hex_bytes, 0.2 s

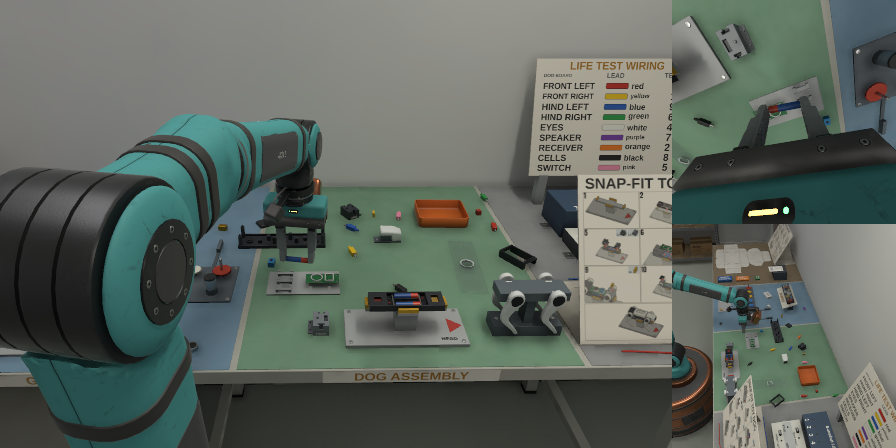R -72 515 808, -1 100 0, -99 -1 12, 43. Camera 616, 0 48 87, 100 0 0

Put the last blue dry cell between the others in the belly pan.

8436F279F7FF7F7B2BA3E
